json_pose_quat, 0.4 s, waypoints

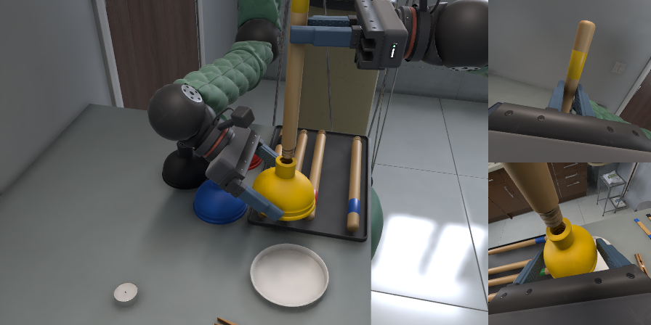R 828 -13 141, -3 80 -59, 100 3 0, 97. L 826 -3 412, 21 -98 0, -98 -21 0, 21. Camera 1382 82 632, -76 -21 -61, -27 96 0
{"right": {"position": [0.828, -0.013, 0.141], "rotation": [0.325, -0.621, -0.641, -0.313], "gripper": 0.097}, "left": {"position": [0.826, -0.003, 0.412], "rotation": [0.446, 0.549, -0.445, 0.549], "gripper": 0.021}}

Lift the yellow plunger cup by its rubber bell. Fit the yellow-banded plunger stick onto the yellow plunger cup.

{"right": {"position": [0.828, -0.012, 0.142], "gripper": 0.096}, "left": {"position": [0.826, -0.005, 0.411], "gripper": 0.000}}
